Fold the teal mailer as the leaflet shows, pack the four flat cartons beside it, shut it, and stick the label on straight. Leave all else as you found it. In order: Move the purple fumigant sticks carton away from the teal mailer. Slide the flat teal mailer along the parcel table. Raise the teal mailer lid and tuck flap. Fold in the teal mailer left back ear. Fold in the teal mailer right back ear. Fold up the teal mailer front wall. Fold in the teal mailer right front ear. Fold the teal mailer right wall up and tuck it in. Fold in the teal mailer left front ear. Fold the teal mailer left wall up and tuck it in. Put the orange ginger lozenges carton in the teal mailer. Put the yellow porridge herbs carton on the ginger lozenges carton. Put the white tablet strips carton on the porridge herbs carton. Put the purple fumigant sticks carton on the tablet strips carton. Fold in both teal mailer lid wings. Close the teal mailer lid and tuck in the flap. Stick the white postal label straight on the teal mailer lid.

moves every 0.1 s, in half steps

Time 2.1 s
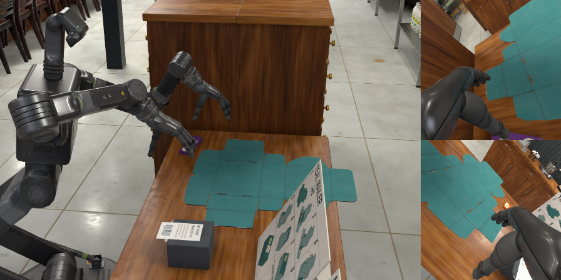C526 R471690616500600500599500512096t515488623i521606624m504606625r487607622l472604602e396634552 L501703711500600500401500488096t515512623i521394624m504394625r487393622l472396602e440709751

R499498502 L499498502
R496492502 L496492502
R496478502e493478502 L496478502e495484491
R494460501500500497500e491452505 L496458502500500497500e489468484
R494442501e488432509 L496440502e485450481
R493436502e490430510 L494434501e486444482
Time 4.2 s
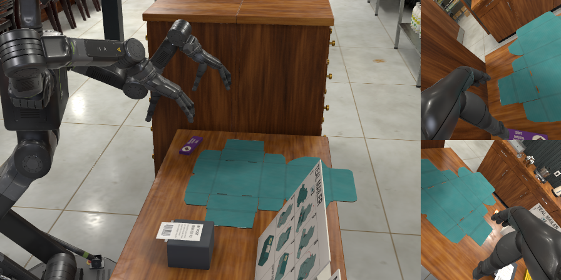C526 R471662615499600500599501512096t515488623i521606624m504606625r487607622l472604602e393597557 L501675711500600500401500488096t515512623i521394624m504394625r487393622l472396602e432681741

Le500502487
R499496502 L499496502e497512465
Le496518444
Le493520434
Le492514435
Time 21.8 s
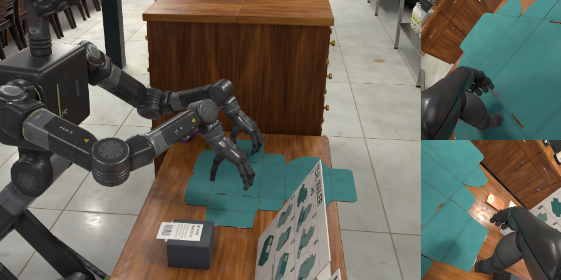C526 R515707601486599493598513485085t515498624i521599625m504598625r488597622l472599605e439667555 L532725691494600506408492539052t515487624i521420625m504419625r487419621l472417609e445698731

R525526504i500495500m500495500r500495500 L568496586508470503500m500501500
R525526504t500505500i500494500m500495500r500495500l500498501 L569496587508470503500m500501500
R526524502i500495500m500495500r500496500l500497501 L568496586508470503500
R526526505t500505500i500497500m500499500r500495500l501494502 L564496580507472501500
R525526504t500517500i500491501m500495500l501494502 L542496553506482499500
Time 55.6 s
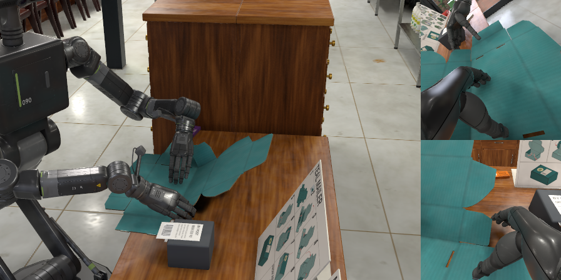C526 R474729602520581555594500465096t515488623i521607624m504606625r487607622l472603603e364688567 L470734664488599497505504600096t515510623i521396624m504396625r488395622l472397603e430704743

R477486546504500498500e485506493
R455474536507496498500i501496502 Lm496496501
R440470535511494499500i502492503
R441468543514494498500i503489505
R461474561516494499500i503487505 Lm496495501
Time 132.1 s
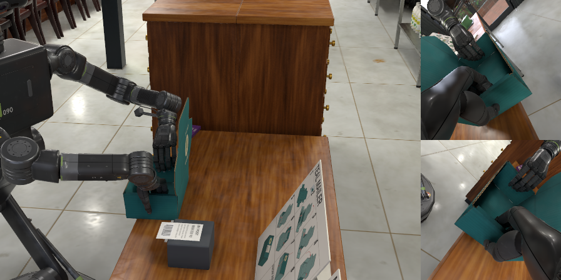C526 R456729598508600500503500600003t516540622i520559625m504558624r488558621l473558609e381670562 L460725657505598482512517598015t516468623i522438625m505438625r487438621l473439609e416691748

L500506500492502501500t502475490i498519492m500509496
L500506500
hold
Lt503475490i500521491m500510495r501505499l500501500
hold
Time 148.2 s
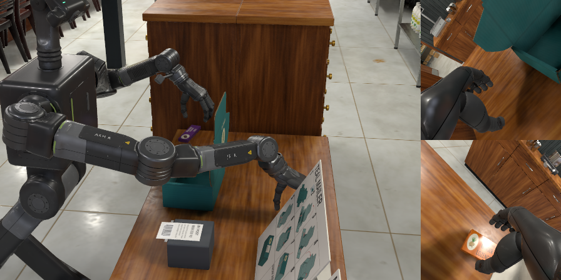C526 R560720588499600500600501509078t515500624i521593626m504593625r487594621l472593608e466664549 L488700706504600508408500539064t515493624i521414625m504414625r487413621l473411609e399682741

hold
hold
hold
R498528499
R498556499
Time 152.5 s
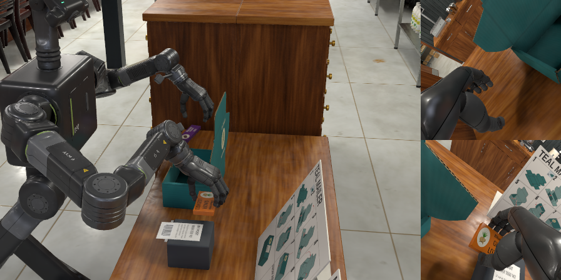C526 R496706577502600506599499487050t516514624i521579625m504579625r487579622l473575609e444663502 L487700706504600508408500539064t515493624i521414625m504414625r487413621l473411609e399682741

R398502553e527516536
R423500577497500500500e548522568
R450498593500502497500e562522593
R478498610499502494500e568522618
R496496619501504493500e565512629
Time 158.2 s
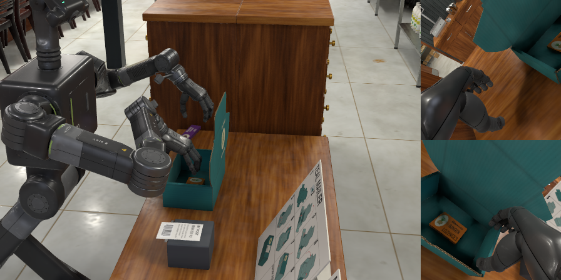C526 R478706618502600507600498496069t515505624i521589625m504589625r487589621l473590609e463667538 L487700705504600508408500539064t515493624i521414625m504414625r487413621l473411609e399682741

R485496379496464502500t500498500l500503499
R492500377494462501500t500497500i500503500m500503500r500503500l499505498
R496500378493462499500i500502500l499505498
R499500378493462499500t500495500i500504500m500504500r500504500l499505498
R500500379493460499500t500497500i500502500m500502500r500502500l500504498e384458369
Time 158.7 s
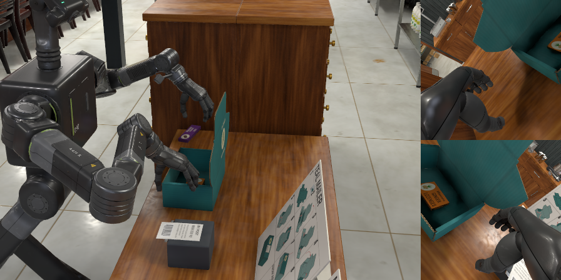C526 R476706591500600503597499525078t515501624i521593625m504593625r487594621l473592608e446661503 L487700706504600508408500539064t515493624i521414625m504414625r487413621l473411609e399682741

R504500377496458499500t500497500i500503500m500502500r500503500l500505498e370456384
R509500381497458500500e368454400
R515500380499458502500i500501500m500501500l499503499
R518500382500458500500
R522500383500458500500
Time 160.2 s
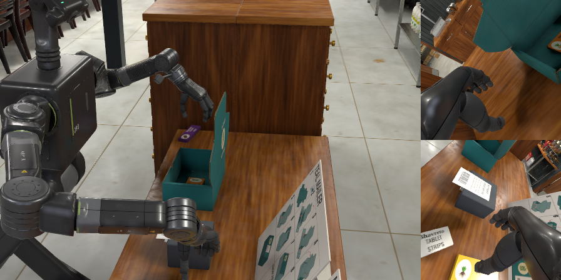C526 R492713510499600501531499595083t515498624i521596625m504595625r487597621l472597606e413652480 L487700705504600508408500539064t515493624i521414625m504414625r487413621l473411609e399682741

R548540403498466499500
R533528435498478499500
R515514468497488500500
hold
hold
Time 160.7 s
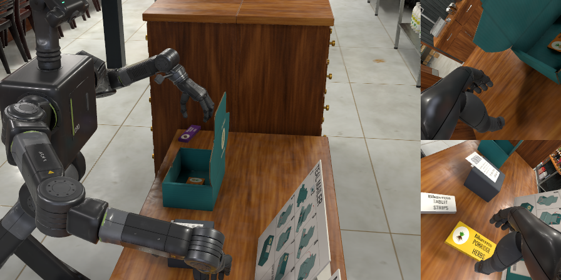C526 R498719497500600501515499599083t515498624i521596625m504595625r487597621l472597606e425656486 L487700705504600508408500539064t515493624i521414625m504414625r487413621l473411609e399682741

hold
hold
R492532504500504500500
R484560508
R484574508500504500500
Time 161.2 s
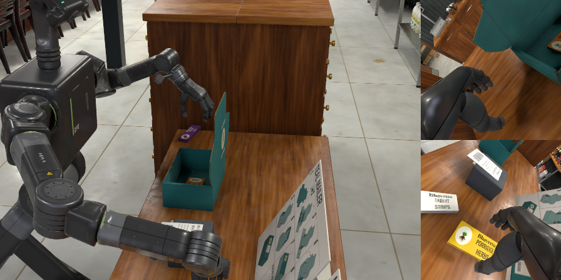C526 R497724497499600500516500599083t515498624i521596625m504595625r487597621l472597606e424658486 L487700705504600508408500539064t515493624i521414625m504414625r487413621l473411609e399682741

R493556502t500503500i500497500m500497500r500497500l500498501
R499542502t500505500i500495500m500495500r500494500l500496502
R500530500t500505500i500495500m500495500
R500516500t500505500i500495500m500495500r500494500l500496502
Rt500505500i500495500m500495500r500494500l500496501
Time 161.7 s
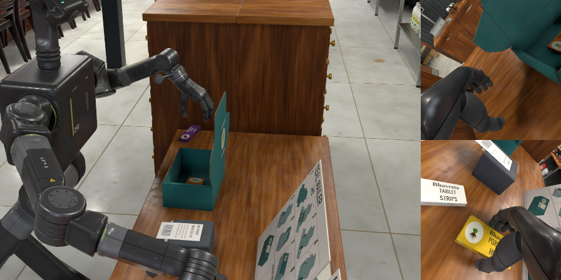C526 R496733498500600500517500599073t515502624i521591625m504591625r487591621l472593608e424662487 L487700705504600508408500539064t515493624i521414625m504414625r487413621l473411609e399682741

R500500500t500505500i500495500m500495500r500495500l500496501
Rt500504500i500495500m500495500r500495500l500495500
Rt500504500i500495500m500495500r500495500l500498499
Rt500504500i500495500m500495500r500495500
Rt500504500i500495500m500495500r500495500
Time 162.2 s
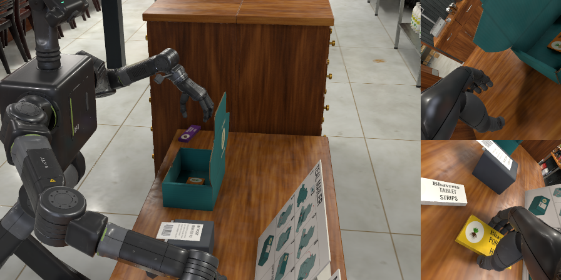C526 R496734498500600500517500599058t515509624i521582625m504582625r487582621l473584610e424662487 L487700705504600508408500539064t515493624i521414625m504414625r487413621l473411609e399682741

Rt500504500i500495500m500495500r500495500l499498499
Rt499500500i500495500m500499500r500495500l500494500
Rt500505500i500498500r501500500l500493500
Rt500512499i500497499m500499499r500499500
Rt501518498i500495499m500497499
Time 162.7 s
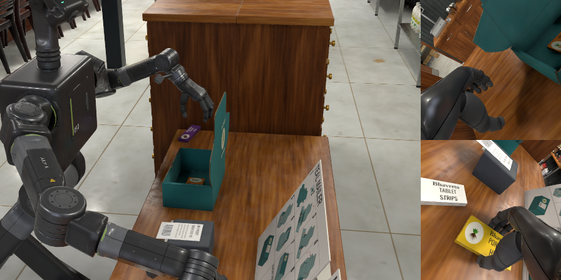C526 R496734498500600500517500599055t515510624i521580625m504580625r487580622l473578609e424662487 L487700705504600508408500539064t515493624i521414625m504414625r487413621l473411609e399682741

Rt500516498
Rt500515498i500491499m500494499l500498500
hold
R500498500
Rr501498500
hold
R502498501
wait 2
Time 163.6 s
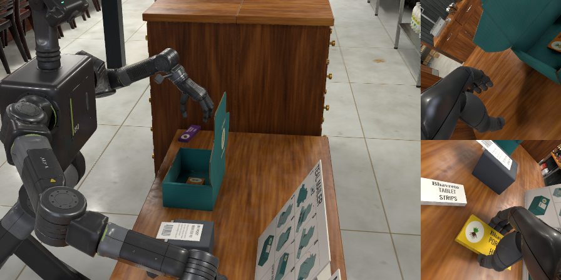C526 R496734498500600500517500599053t516512624i521580625m504580625r488580622l473576609e425663487 L487700705504600508408500539064t515493624i521414625m504414625r487413621l473411609e399682741

R499454502
R496410505e480456480
R490388520498506499500e461444469
R480406542500514500500
R470430571500524500500
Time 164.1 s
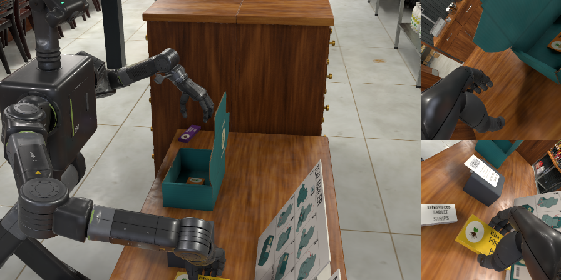C526 R494716503500600499523501597053t516512624i521580625m504580625r488580622l473576609e418654483 L487700705504600508408500539064t515493624i521414625m504414625r487413621l473411609e399682741

R464446591500532500500
R459458605500538500500
R459464612502540501500
R462472615503540500500
R468478617503540500500e479484494
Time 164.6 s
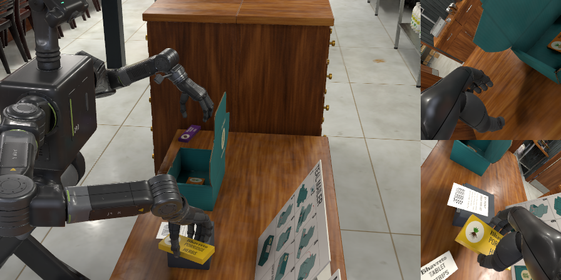C526 R485707528500600499551501586053t516512624i521580625m504580625r488580622l473576609e405650478 L487700705504600508408500539064t515493624i521414625m504414625r487413621l473411609e399682741

R472486618503542500500
R475492617502544501500
R476498618502544501500t499515499
R478500620500544500500
R479500618500544500500
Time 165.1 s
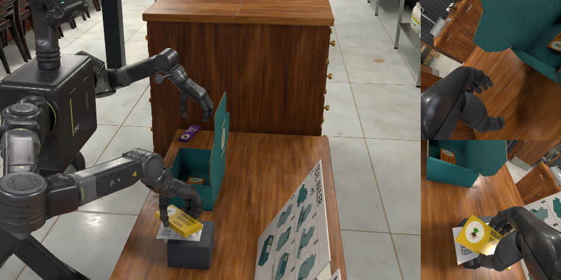C526 R479706555500600499577501564053t515511624i521580625m504580625r488580622l473576609e410649479 L487700705504600508408500539064t515493624i521414625m504414625r487413621l473411609e399682741

R479500618500546500500
R485496617503546500500
R489496618504546498500e628532579
R496496619504544498500e635532597
R501498620505542496500e632534617
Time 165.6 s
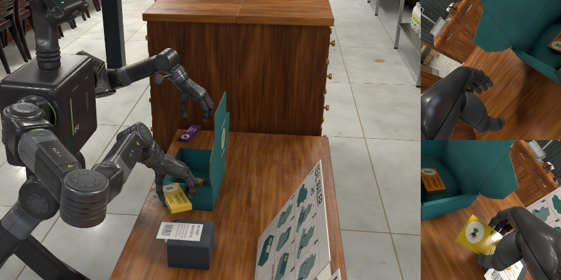C526 R476706583500600501594499533053t515511624i521580625m504580625r488580622l473576609e436656493 L487700706504600508408500539064t515493624i521414625m504414625r487413621l473411609e399682741

R505498621505542496500e624538637
R510498621506542495500e609536650
R511498623506542495500e593532661
R511498620506540495500
R512498618504540495500
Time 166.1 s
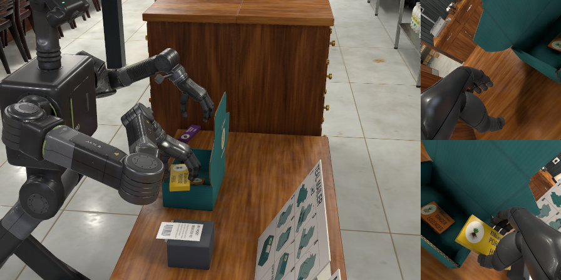C526 R479706612505600505600495500053t515511624i521580625m504580625r488580622l473576609e461664528 L487700706504600508408500539064t515493624i521414625m504414625r487413621l473411609e399682741

R513500617504538495500e539506659
R518508610501530498500e528484643
R523516604500518500500e515484621
R527526592499506504500e502500598
R529536580498500506500e492522585
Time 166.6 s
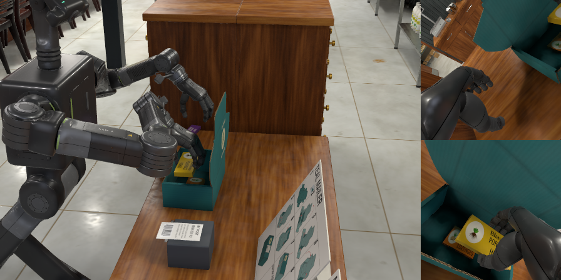C526 R484710638505600503598496482053t515511624i521580625m504580625r488580622l473576609e467664559 L487700706504600508408500539064t515493624i521414625m504414625r487413621l473411609e399682741

R524552557495498506500
R519566535495500506500
R513570515496500505500
R508568503498500506500e477556510
R502556497t501516498m501495500r499498499e475562503
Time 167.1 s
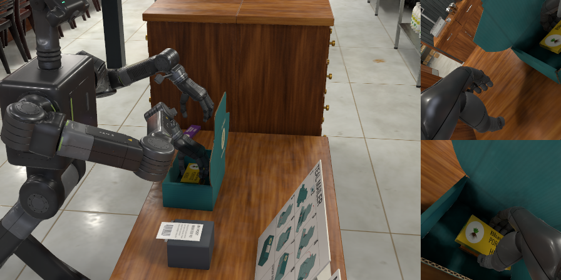C526 R488725644500600500598500482053t515511624i521580625m504580625r488580622l473576609e463672569 L487700706504600508408500539064t515493624i521414625m504414625r487413621l473411609e399682741

R501542496e479550501
R500522497
hold
hold
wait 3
R501498496
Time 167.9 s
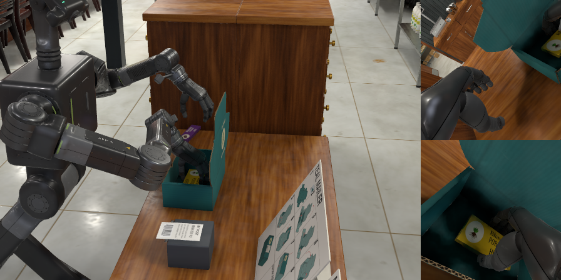C526 R487729644500600500598500482053t516512624i521580625m504580626r487580621l473576609e461679569 L487700706504600508408500539064t515493624i521414625m504414625r487413621l473411609e399682741

hold
hold
hold
R498500499
R498502499t499512499i500494500m500496499
Rt500504500i500498500m500499500r500499500
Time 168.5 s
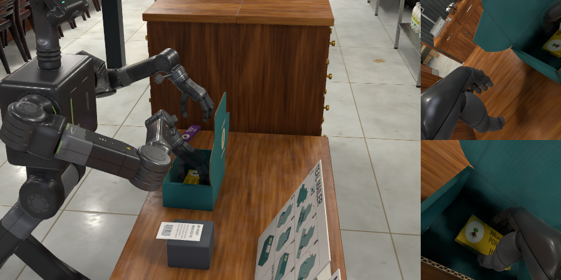C526 R487729644500600500598500482053t516511624i521580625m504580626r487580621l473576609e461679568 L487700706504600508408500539064t515493624i521414625m504414625r487413621l473411609e399682741

Rt500499500i500501500m500501500r500501500l500501500
Rt500499500i500501500m500501500r500502500l500502500
Rt500498500i500502500m500502500r500503500l500503500
Rt500498500i500502500m500503500r500503500l500503500
Rt500495500i500506500m500506500r500506500l500507500
Ri500507500m500507500r500507500l500510500
Rt499497500r501505500
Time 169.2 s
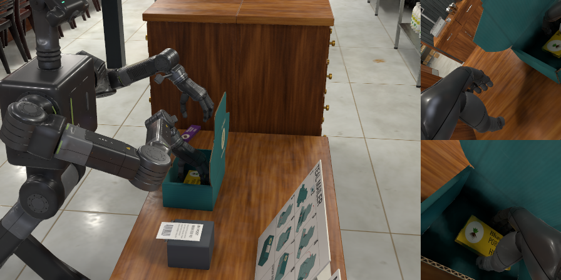C526 R487729644500600500598500482066t516506625i521586625m504587626r487587621l473584609e461679568 L487700706504600508408500539064t515493624i521414625m504414625r487413621l473411609e399682741

hold
hold
hold
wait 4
R498462493501500498500
R493424489502498497500
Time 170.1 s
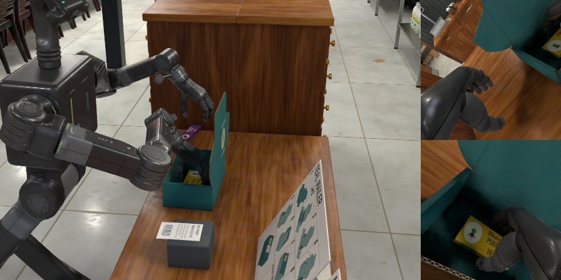C526 R487726643500600500598500482069t515505625i521589625m504589626r488589621l473589609e461679568 L487700706504600508408500539064t515493624i521414625m504414625r487413621l473411609e399682741

R486400479505498494500
R480406467505500494500e523450470
R474426442505500496500e525442446
R474446419506500502500e523434422
R474470396505500506500e514438397
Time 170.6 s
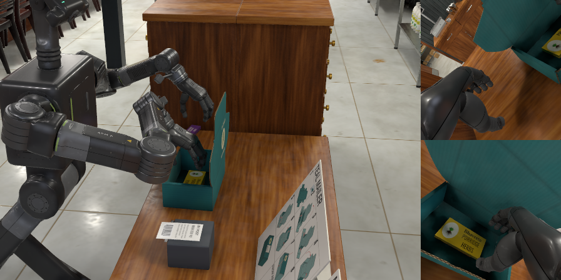C526 R482708632503600505598498483069t515505625i521589625m504589626r488589621l473589609e466667557 L487700706504600508408500539064t515493624i521414625m504414625r487413621l473411609e399682741

R476484380505500509500r500501500e502444380
R480492373504500508500e487464373
R485496372504502508500t500499500i500501500m500501500e471484371
R490498373502506507500e460492373
R495500372501508506500r500501500l500501500e449492377
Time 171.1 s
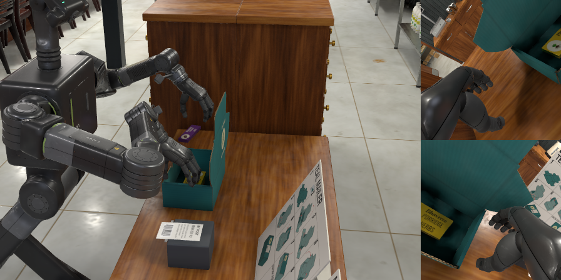C526 R478707606498600508598503481070t515504625i522589625m504590626r488590621l473589609e462660528 L487700706504600508408500539064t515493624i521414625m504414625r487413621l473411609e399682741

R499500375502508504500e438490378
R500500373502508504500t500499500i499501500m500501500r500502500e425488381
R499500375502510504500l500502500e416486387
R495502372500514503500l500502499e407486392
R491502374500522503500l500503499e406486409
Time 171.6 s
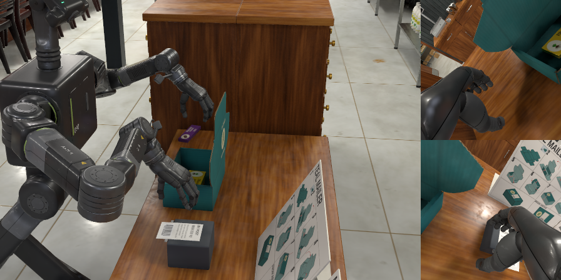C526 R478707577496599510596506474072t515503625i521590625m504591626r488592621l473591609e444657500 L487700706504600508408500539064t515493624i521414625m504414625r487413621l473411609e399682741

R490502373500530500500e403486420
R489500375500536500500e403486430
R486500375500538500500e399484437
R486500375500538500500e398482446
R484502377500536500500
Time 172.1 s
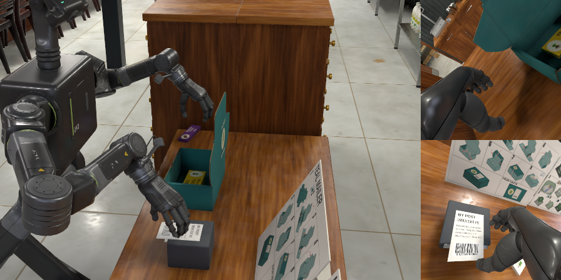C526 R474707545499599511584507446072t515503625i521590625m504591626r488592621l473593608e420653483 L487700706504600508408500539064t515493624i521414625m504414625r487413621l473411609e399682741

R482508380499536502500
R477516386497538500500
R471528394496540499500
R465538402491542498500
R460548408488542499500
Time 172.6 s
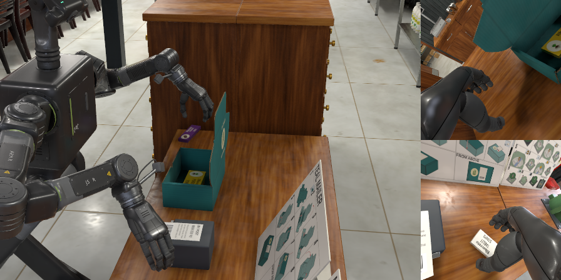C526 R467713520503600508563504423072t515503625i521590625m504591626r488592621l473593608e399651477 L487700705504600508408500539064t515493624i521414625m504414625r487413621l473411609e399682741

R460550418488540499500
R472534448491528498500
R488516476
hold
hold
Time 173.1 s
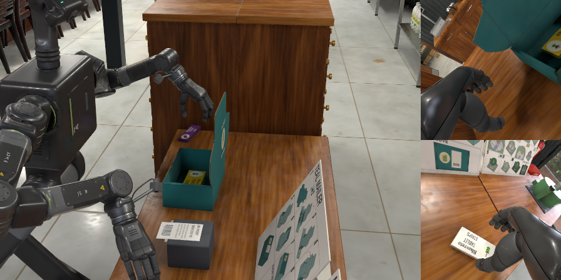C526 R463719511505600502550500413072t515503625i521590625m504591626r488592621l473593608e394652477 L487700705504600508408500539064t515493624i521414625m504414625r487413621l473411609e399682741

hold
hold
hold
R503500502
hold
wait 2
